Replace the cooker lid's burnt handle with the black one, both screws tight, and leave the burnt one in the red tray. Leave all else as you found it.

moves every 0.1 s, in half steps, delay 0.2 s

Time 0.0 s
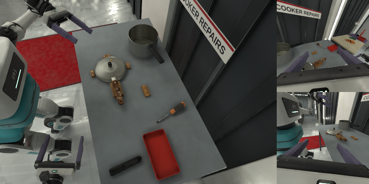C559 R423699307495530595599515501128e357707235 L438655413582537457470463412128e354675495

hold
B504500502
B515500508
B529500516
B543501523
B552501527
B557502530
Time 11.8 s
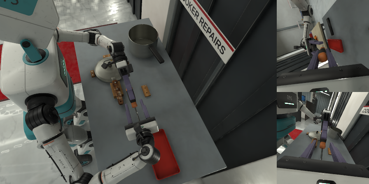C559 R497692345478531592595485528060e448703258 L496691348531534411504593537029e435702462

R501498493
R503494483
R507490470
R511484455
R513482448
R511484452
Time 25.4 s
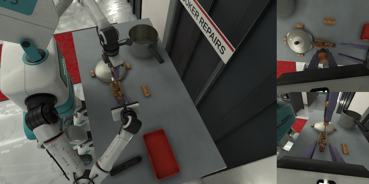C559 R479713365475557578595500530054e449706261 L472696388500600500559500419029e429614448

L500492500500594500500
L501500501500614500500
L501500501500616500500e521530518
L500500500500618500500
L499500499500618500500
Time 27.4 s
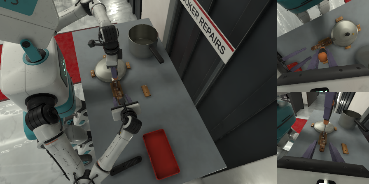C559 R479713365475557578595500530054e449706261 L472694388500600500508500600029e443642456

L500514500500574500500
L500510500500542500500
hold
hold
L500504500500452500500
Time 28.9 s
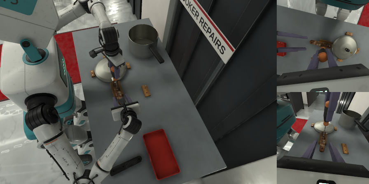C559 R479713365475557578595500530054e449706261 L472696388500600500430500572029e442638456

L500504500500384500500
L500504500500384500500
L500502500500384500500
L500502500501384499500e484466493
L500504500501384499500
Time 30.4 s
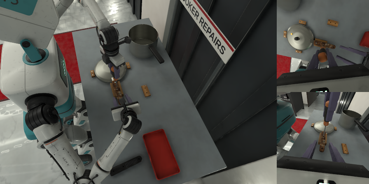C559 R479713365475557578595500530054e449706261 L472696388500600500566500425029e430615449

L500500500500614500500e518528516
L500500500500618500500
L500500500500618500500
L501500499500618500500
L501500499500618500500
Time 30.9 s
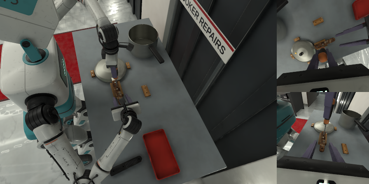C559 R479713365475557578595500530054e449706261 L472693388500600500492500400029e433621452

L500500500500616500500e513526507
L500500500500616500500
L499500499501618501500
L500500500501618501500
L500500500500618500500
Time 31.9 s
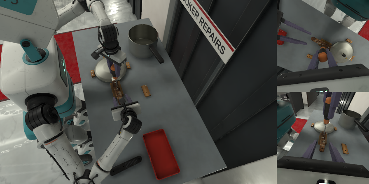C559 R479713365475557578595500530054e449706261 L472693388500600500427500568029e441637456

L500500500500618500500e504510499
L500502500501618501500e497494500
L499504501500614500500
L500504500500596500500
L500502500500574500500
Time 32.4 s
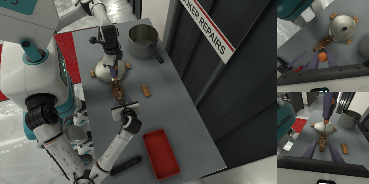C559 R479713365475557578595500530054e449706261 L472694388500600500529500596029e443641456

L500500500500542500500
L500498500501514499500
hold
L500500500500500500500
hold
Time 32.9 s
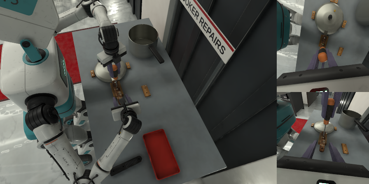C559 R479713365475557578595500530054e449706261 L472694388500600500576500565029e444644455

L500502500
L500510500
L500518500499492501500
L500512500499454501500e496492504
L500504500500410500500
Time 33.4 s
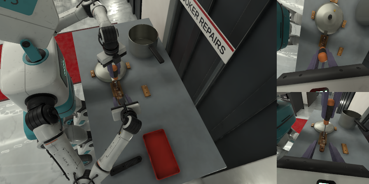C559 R479713365475557578595500530054e449706261 L472695388500600500576500565029e444644456

L499504499500390500500
L500504500500386500500
L500504500499386501500
L500504500499386501500e490476501
L499504499500386500500
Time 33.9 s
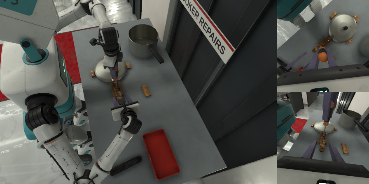C559 R479713365475557578595500530054e449706261 L472696388500600500509500600029e443641456

L499504499500384500500
L499504499500384500500
L500504500499386501500
L500504500499386501500e487472496
L500504500500386500500
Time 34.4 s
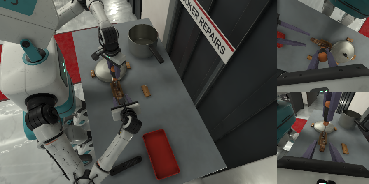C559 R479713365475557578595500530054e449706261 L472696388500600500416500555029e440634456

L499504499500386500500
L499504499500386500500
L500504497500386500500e484468487
L501504499500386500500
L500504500500384500500
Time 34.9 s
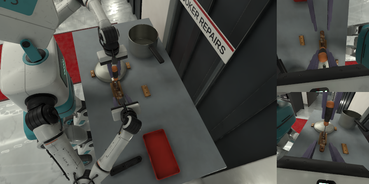C559 R479713365475557578595500530054e449706261 L472696388500600500412500452029e436627455

L500504500500384500500
L499504499500386500500e480464480
L499504499500386500500
L499504499500386500500
L500502500500394500500
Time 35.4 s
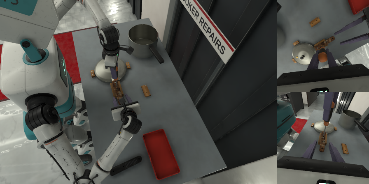C559 R479713365475557578595500530054e449706261 L472696388499600499501499400029e432618451

R500500500 L500492500501432501500
L500480500500484500500
L500482500501546499500
L500494500500594500500e516522516
L501500499500614500500
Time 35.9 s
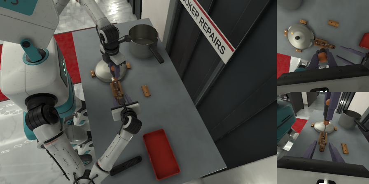C559 R479713365475557578595500530054e449706261 L472694388500600499565500424029e427612447

L501500499500618500500
L500500500500618500500
L500500500500616500500
L500500500500616500500e517528514
L500500500500618500500
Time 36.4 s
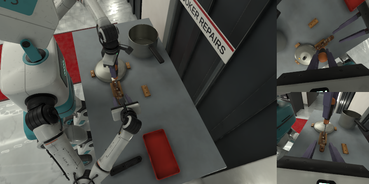C559 R479713365475557578595500530054e449706261 L472693388500600500470500405029e433620452

L500500500499618501500
L500500500499618501500
L500500500500618500500e511526506
L500500500500618500500
L499500499500618500500
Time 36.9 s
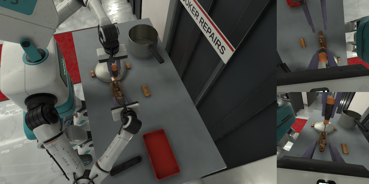C559 R479713365475557578595500530054e449706261 L472693388499600499401499486029e438629455

L500500500500616500500
L500500500500618500500e510522501
L500500500500618500500
L499504499500618500500
L499508499500618500500
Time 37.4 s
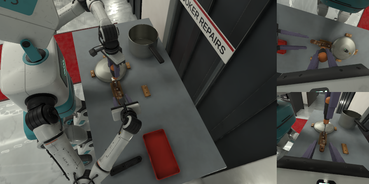C559 R479713365475557578595500530054e449706261 L472693388499600500444500583029e441636456

L500504500500618500500
L500502500500614500500e506518500
L500508500500596500500
L500514500500574500500
L500512500500542500500
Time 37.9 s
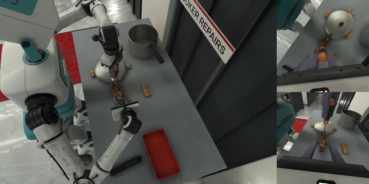C559 R479713365475557578595500530054e449706261 L472694388499600500549501587029e444643456

L499506501500514500500
hold
L500504500
L500504500500490500500
L500504500500452500500
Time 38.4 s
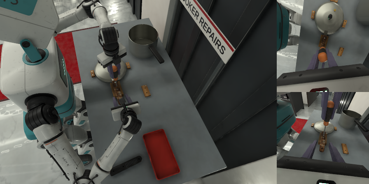C559 R479713365475557578595500530054e449706261 L472696388500600500577500564029e444646456

L500504500500408500500
L500504500500388500500
L500504500500384500500e492476503
L500504500500384500500
L500504500500384500500
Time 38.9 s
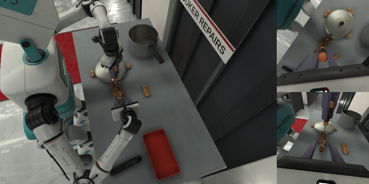C559 R479713365475557578595500530054e449706261 L472696388500600500530500595029e444643456

L500504500499384501500
L500504500499384501500e487472501
L499504499500384500500
L499504499500384500500
L500504500500384500500
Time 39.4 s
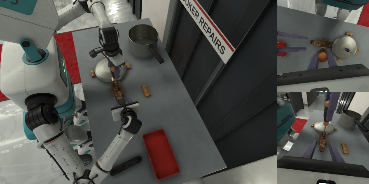C559 R479713365475557578595500530054e449706261 L472696388500600500431500572029e441636456

L500502500500384500500
L500502500500384500500
L500504500500384500500e484470496
L500502500500384500500
L499502499500384500500
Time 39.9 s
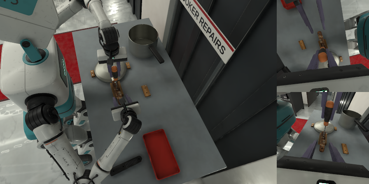C559 R479713365475557578595500530054e449706261 L472696388500600500404500472029e438630455

L499502499500386500500
L500502500500386500500e480466489
L500502500500386500500
L500502500500386500500
L499502499501388499500
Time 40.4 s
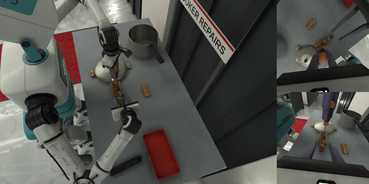C559 R479713365475557578595500530054e449706261 L472696388499600500480500402029e434621452

L499500499501396499500
L500490500500434500500
L500480500500484500500e489488494
L500482500500546500500e503504506
L500492500500596500500e517524517
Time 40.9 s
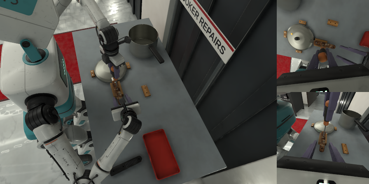C559 R479713364475557578595500530054e449706261 L472695388500600500566500425029e429613448

L501500501500616500500e521534521
L501500501500618500500
L500500500500616500500
L500500500499616501500
L500500500499618501500e517530511
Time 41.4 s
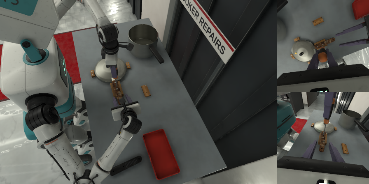C559 R479713365475557578595500530054e449706261 L472693388500600500491500400029e432619452

L501500499500618500500
L499500499500618500500
L500500500500618500500
L500500500500618500500
L500500500500618500500e513524504
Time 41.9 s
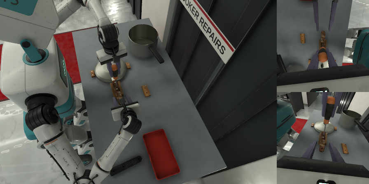C559 R479713365475557578595500530054e449706261 L472693388500600500407500464029e437628454

L500500500500618500500
L500500500500616500500
L499500499500616500500
L499500499500618500500e508522500
L500500500500618500500
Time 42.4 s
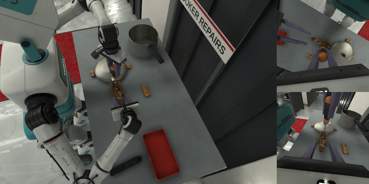C559 R479713365475557578595500530054e449706261 L472693388500600500427500568029e441636456

L500500500500618500500
L500502500500618500500e500504503
L499504501500614500500e497496503
L499502501500598500500
L500502500500574500500
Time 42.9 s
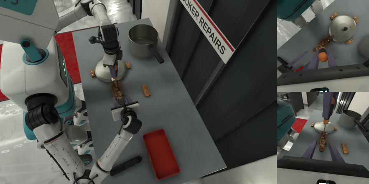C559 R479713365475557578595500530054e449706261 L472693388500600500529501596029e443641456

L500500500500542500500
hold
hold
hold
L501510499501500499500
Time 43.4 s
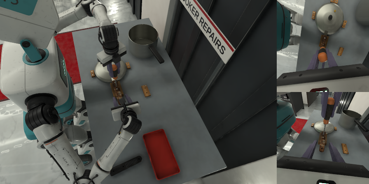C559 R479713365475557578595500530054e449706261 L472694388499600500576501564029e444643456

L503520500501492499500
L501514499500452500500
L500504500500410500500e492478503
L500504500500390500500
L500504500499386499500
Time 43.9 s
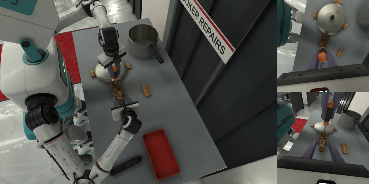C559 R479713365475557578595500530054e449706261 L472696388500600500566500576029e444643456

L500504500499386499500
L500504500500386500500
L501504499500384500500
L500504500500384500500e487472499
L500504500499386499500
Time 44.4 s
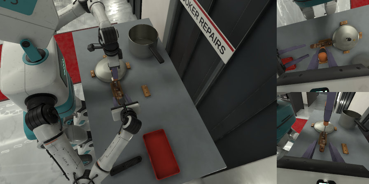C559 R479713365475557578595500530054e449706261 L472696388500600500467500594029e441637456

L500504500499386499500
L501504499499386499500
L501504499500386500500e486470494
L501504499500384500500
L501504499500384497500
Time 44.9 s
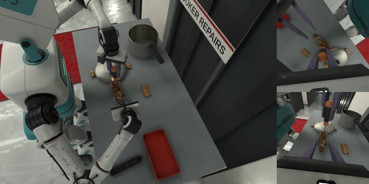C559 R479713365475557578595500530054e449706261 L472696388500600500401500515029e438630455

L500504500500386497500
L500504500499386499500e480466489
L500504500499386499500
L501504499501386499500
L501504499500384500500
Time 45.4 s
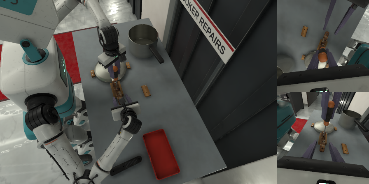C559 R479713365475557578595500530054e449706261 L472696388500600500440500420029e434621452

L500504500500384500500e477464477
L500504500501386499500
L500502500501394499500
L500492500501432499500
L500480500501484499500
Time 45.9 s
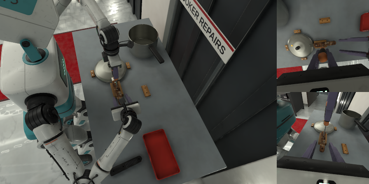C559 R479713365475557578595500530054e449706261 L472696388500600500542500409029e428612447

L500482500500546500500
L500494500500594500500
L501500501500614500500
L500500500500616500500e520532520
L501498499500616500500
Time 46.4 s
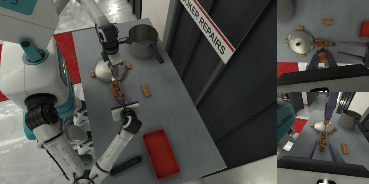C559 R479713365475557578595500530054e449706261 L472693388500600500536500407029e428613448

L501498499500618500500
L500500500500618500500
L500502500500618500500e518528513
L500500500501618501500
L500500500501618501500
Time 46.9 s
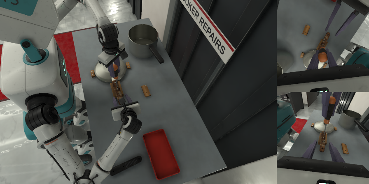C559 R479713365475557578595500530054e449706261 L472693388501600500432500427029e434622453

L500500500500618500500
L500500500500616500500e511526506
L499500499500616500500
L499500499500618500500
L500500500500618500500
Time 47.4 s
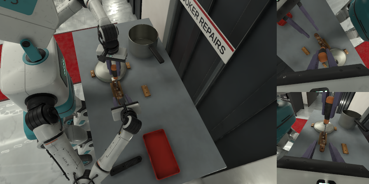C559 R479713365475557578595500530054e449706261 L472693388500600500404500529029e438630455

L500500500501618501500e511524500
L500504500503618500500
L500506500501618499500
L500504500500618500500
L499504501501614501500e506520503
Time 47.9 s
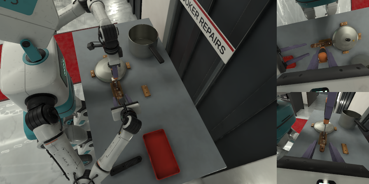C559 R479713365475557578595500530054e449706261 L472693388500600500485500599029e442638456

L499510499500598500500
L500514500500574500500
L500510500500540500500
L500504500500514500500
L500504500
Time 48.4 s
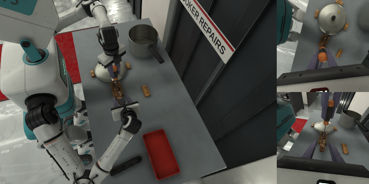C559 R479713365475557578595500530054e449706261 L472696388500600500572500569029e444644456

hold
L500504500500490500500
L500504500500452500500
L501504499500410500500
L501504499499390501500e493480501
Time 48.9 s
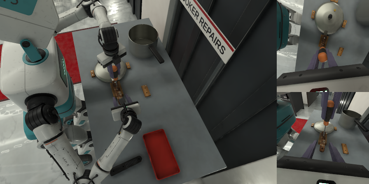C559 R479713365475557578595500530054e449706261 L472696388501600500575499566029e444644456

L500504500499386501500
L500504500499386499500
L500504500500386500500
L501504499500386500500e490478501
L500504500499386499500
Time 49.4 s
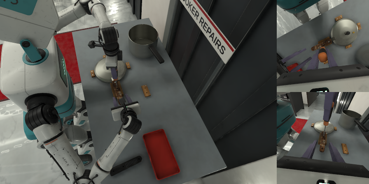C559 R479713365475557578595500530054e449706261 L472696388500600500489500599029e442639456

L500504500499386499500
L500504500499386499500e487472499
L501504499500386500500
L501504499499386499500
L500504500499386499500
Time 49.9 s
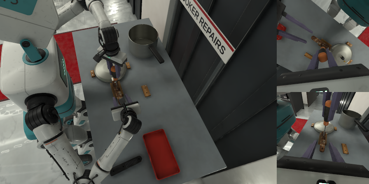C559 R479713365475557578595500530054e449706261 L472696388500600500408500539029e440633455

L500504500499386499500e483470494
L501504499499386499500
L501504499499386499500
L501504499499386499500e483468489
L501504499499386499500
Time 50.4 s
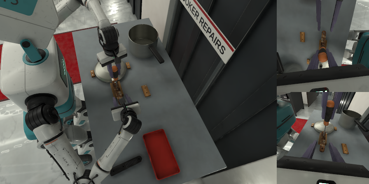C559 R479713365475557578595500530054e449706261 L472696388500600500421500439029e436625454

L501504499499386499500
L500504500500386500500e479466482
L500504500500386500500
L500504500501386499500
L500504500501386499500
